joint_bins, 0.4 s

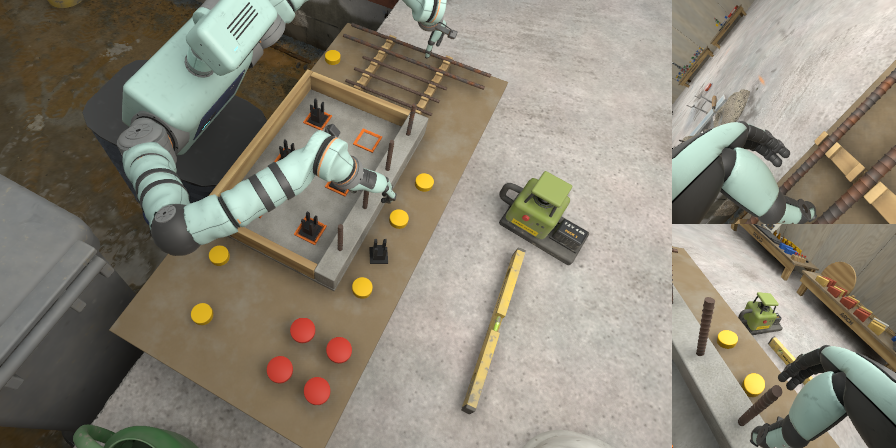R joints 131 66 -78 94 118 -79 70, 649 -83 347, -13 18 -98, 95 31 -7, 53, tips 13 6 105, 18 72 105, 3 72 105. L joints 147 98 -119 99 121 -119 154, 570 481 258, 0 -11 -99, 0 -99 11, 52, tips 12 -7 104, 18 -72 105, 3 -71 106. Torso joints 31. Base. Camera 844 -593 1217, -22 41 -88, 88 48 0

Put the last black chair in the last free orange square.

89 120 149 62 171 129 30 169 128 128 128 128 128 128 128 128 128 128 128 128 129 128 128 128 164 128 128 128 128 128 128 128 128 128 128 128 128 128
